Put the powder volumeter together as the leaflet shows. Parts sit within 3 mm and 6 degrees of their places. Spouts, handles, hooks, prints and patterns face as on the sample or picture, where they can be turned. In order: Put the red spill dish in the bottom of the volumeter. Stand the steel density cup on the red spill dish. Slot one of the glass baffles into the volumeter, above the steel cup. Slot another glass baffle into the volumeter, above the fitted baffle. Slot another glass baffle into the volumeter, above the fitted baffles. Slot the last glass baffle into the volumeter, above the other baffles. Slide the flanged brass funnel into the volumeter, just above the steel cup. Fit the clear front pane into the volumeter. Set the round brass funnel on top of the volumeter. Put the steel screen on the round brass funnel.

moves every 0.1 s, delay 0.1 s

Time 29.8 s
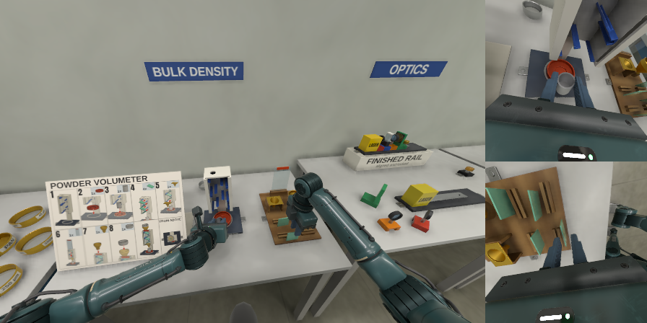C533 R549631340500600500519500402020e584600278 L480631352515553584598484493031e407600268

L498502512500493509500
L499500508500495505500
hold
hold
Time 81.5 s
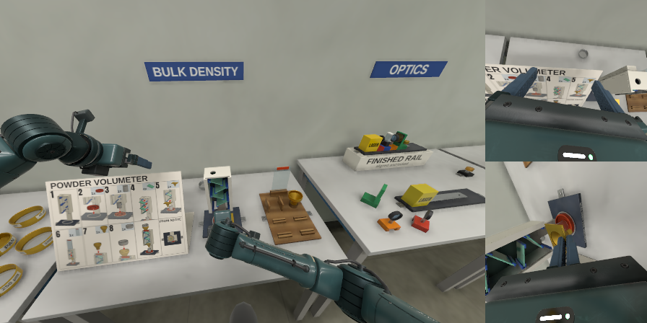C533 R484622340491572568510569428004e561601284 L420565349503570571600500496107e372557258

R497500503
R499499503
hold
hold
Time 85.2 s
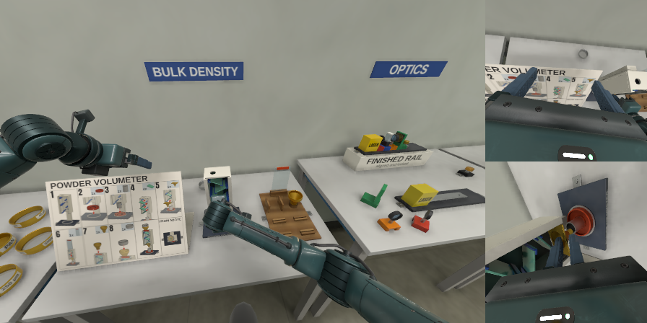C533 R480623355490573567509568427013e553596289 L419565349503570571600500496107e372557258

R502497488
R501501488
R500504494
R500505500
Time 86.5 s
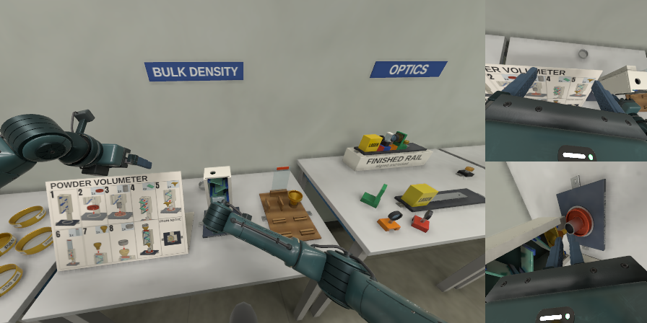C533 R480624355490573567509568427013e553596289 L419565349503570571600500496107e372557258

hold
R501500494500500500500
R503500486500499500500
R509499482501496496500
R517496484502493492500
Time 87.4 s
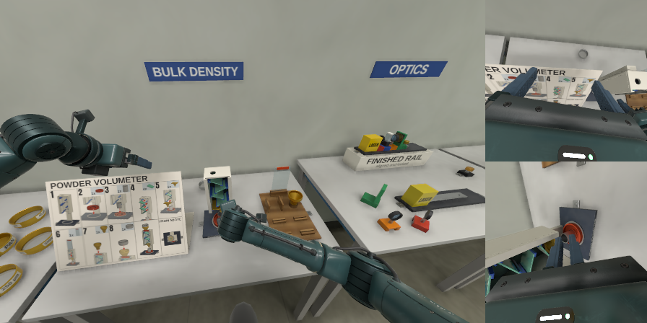C533 R493620349492572569533568434013e566596288 L419565349503570571600500496107e372557258

R533490516503487486500
R532490519504487486500
R531490522504488486500
R529490523503488486500
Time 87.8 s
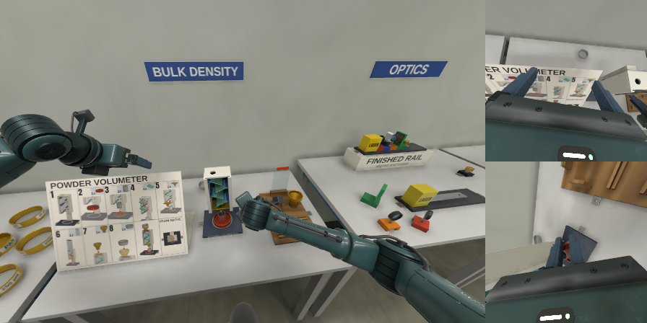C533 R507616356493569572558561447013e580589291 L419565349503570571600500496107e372557258

R528490524503487486500
R528490525503487486540
R527490527504487486540
R526490528504487486540
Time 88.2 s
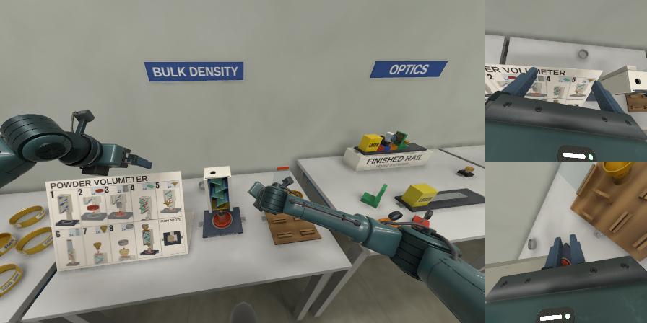C533 R519611367493567574579549463020e589580293 L419565349503570571600500496107e372557258

R526491528503487486540
R525490528503487486540
R525489528504487486540
R525489528504487486540
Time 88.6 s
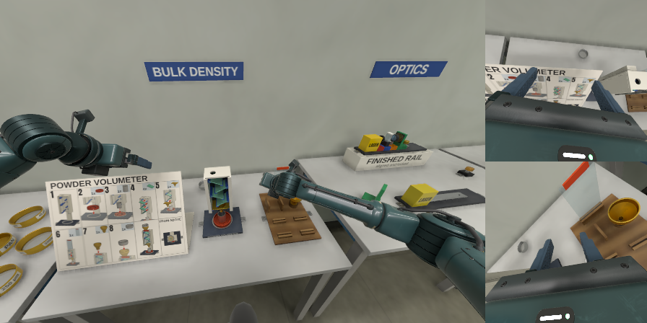C533 R529607379492564576593532482056e595572295 L419565349503570571600500496107e372557258

R525489528504487486540
R526489528503487486532
R525489526503487487500
R524489523503488488500
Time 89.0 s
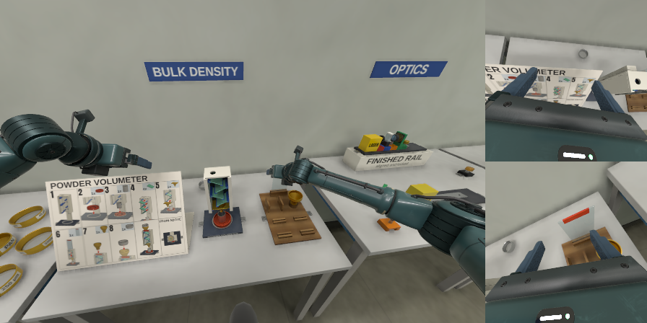C533 R540602391490562578599512502092e599564296 L419565349503570571600500496107e372557258

R518492517503492491500
R511494511502495494500
R505497505501497497500
hold
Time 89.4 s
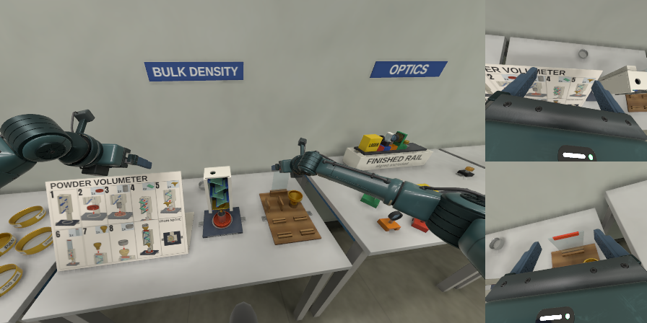C533 R547599398489560579599500514102e600560296 L419565349503570571600500496107e372557258

hold
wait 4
R499501500
hold
hold
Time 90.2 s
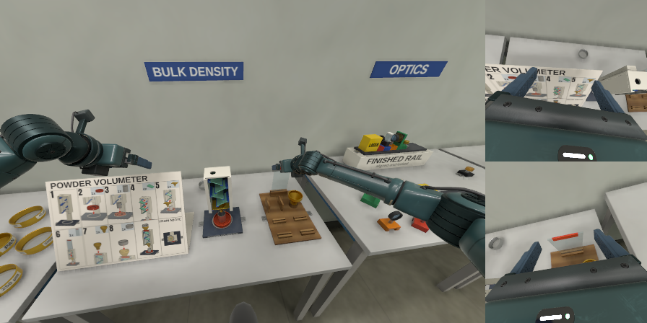C533 R547599398489560579599500514102e601559296 L419565349503570571600500496107e372557258

hold
R498503502
R496505505
R496508509500500501500
R497509512
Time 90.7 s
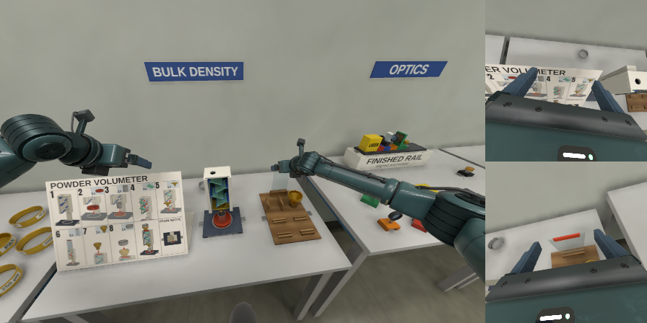C533 R546601399489560579599500514102e599560297 L419565349503570571600500496107e372557258

R498509511
R498506508
R499503504
hold
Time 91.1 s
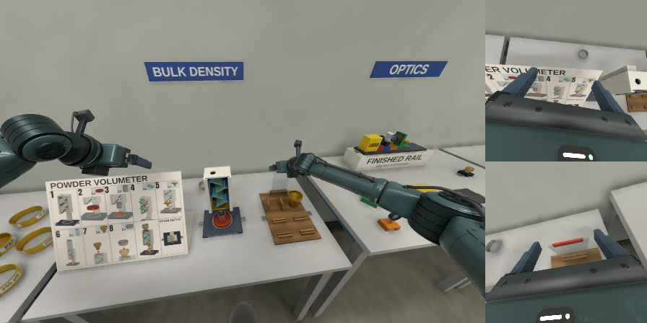C533 R545604403488560579599501514102e595561299 L419565349503570571600500496107e372557258

hold
R501499500501500500470
hold
R500500500500500500500
hold
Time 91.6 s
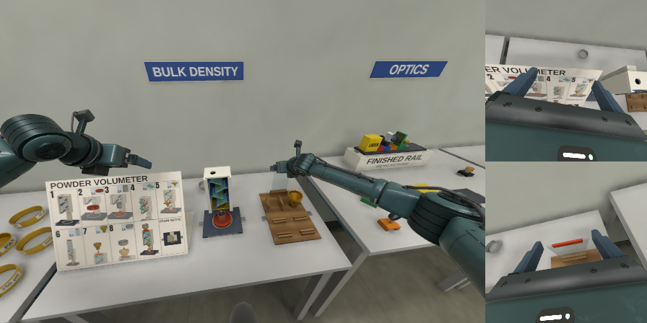C533 R545604403488559580599501514089e595562299 L419565349503570571600500496107e372557258

hold
hold
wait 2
R500493500500500500490
R500484500
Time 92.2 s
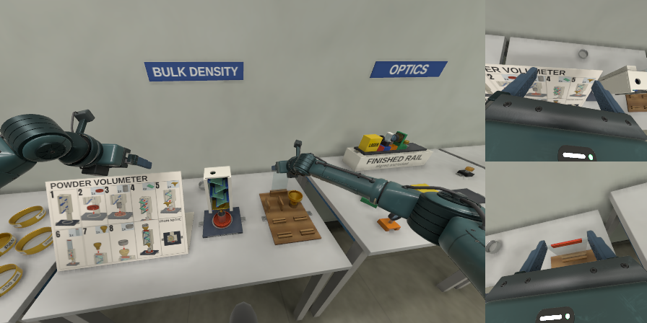C533 R545603403488559580599501514078e595561299 L419565349503570571600500496107e372557258

R500471500
R499462499e505479502
R491459494
R483461487
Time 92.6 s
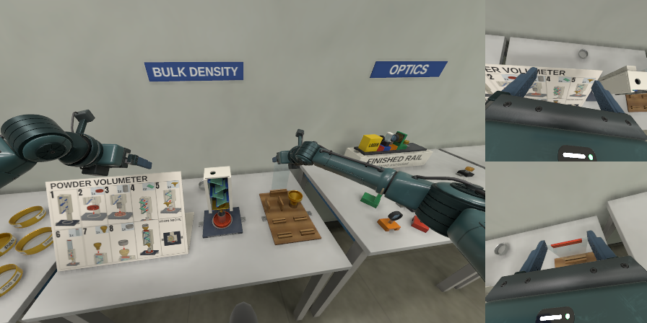C533 R544591403488559580599501514077e596556299 L419565349503570571600500496107e372557258

R477461482
R474460479499500500500
R471460477
R470461477
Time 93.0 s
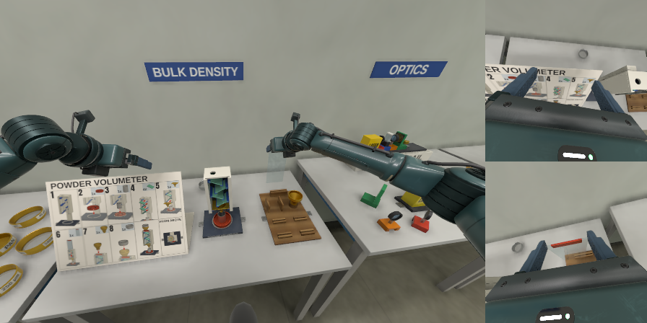C533 R533572393488560579599501514077e596547301 L419565349503570571600500496107e372557258

R470461477
R470461477
R470460477
R470461477499501500500
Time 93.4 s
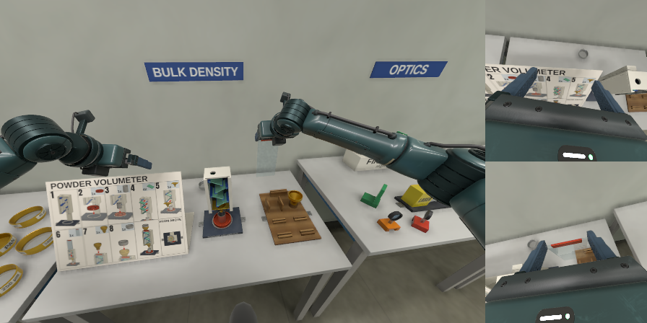C533 R522557384488560579599501514077e592541303 L419565349503570571600500496107e372557258

R470460478
R470461478
R468464478
R465467477e473475503
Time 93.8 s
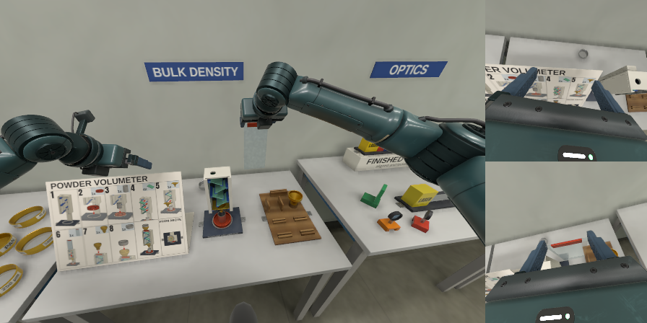C533 R509541374489561579599501513077e583531306 L419565349503570571600500496107e372557258

R459478477
R455489477
R454499478
R458505480
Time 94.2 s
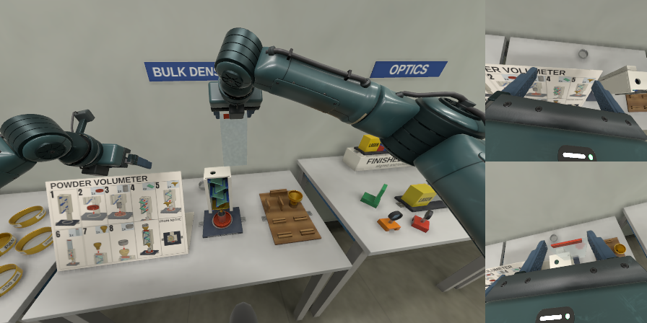C533 R491533364489561578599501514077e569523307 L420565349503570571600500496107e372557258

R470507485
R481505491
R492502496
hold
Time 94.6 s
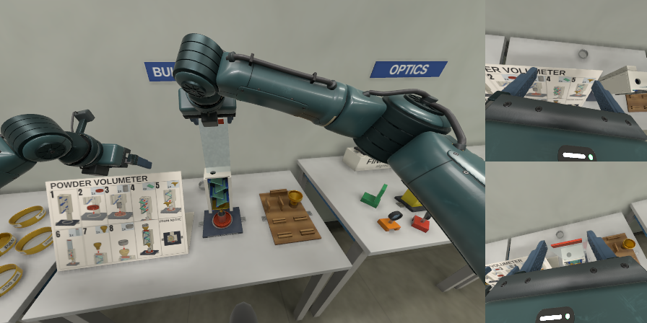C533 R479535358489561578599501514077e558522308 L420565349503570571600500496107e372557258

hold
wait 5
R500499500
hold
hold
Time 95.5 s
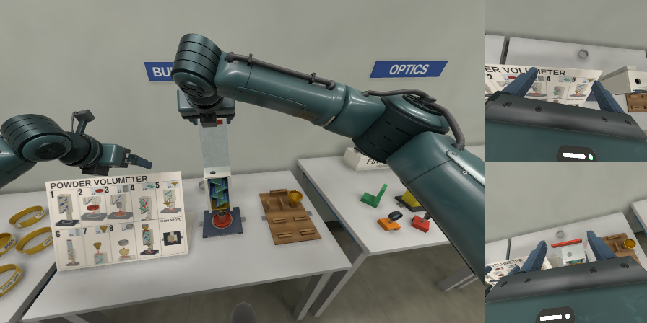C533 R479535358489561578599501514077e557522308 L419565349503570571600500496107e372557258

R500500500
hold
R500502500
R500505498
R500507497
R499507497500499501500
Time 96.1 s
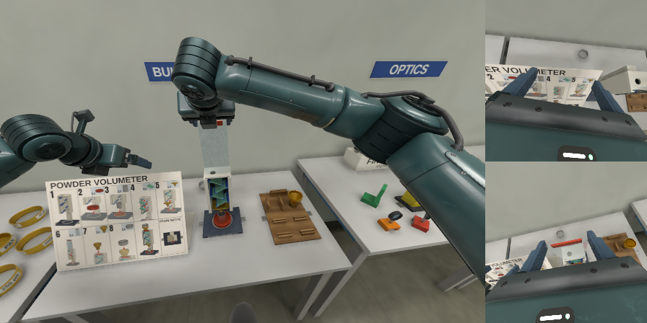C533 R479536357489561578599501514077e558522308 L419565349503570571600500496107e372557258

R499506498
hold
hold
hold
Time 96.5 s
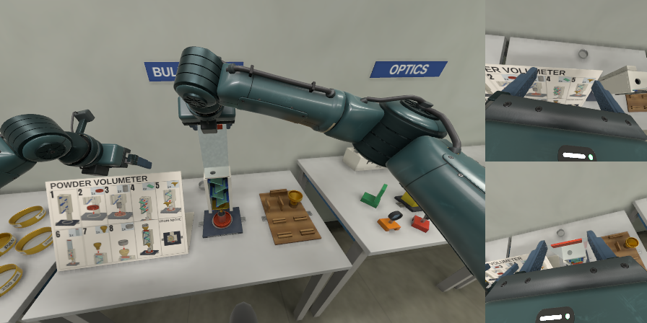C533 R479538357487561578599502515077e558523308 L419565349503570571600500496107e372557258

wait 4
R500501499
R500502499
R500503500
R500504500
R500503500
